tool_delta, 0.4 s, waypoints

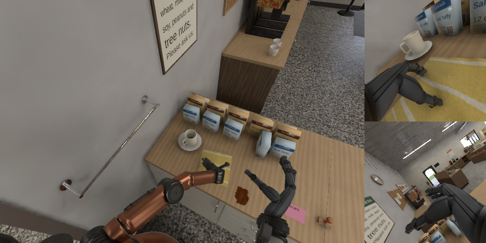R 187 447 198, -29 -5 96, 95 -10 28, 81, tips 13 -10 103, 18 89 104, 3 90 105, -11 90 102. L 115 1127 526, 23 92 30, 67 7 -74, 70, tips 13 2 104, 20 -81 105, 5 -81 106, -8 -34 56. Camera 1147, -5 78 62, 100 6 0

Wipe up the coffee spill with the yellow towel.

R500500500 L496501509500500500499t500500500i500499500m500500500r500500499
